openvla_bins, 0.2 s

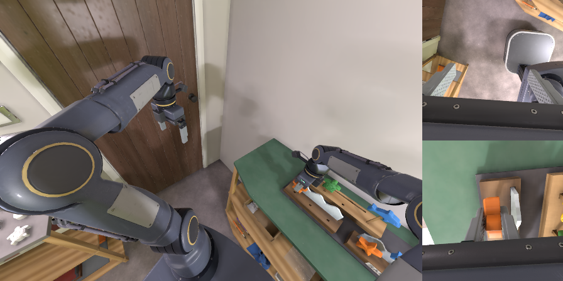R 402 212 643, 0 71 70, 82 -40 41, 22. L -144 -29 536, 0 72 70, 79 42 -44, 110. Base. Camera 687, 0 -72 -70

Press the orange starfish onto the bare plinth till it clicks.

128 132 132 128 128 128 1 128 128 128 128 128 128 255 128 128 128
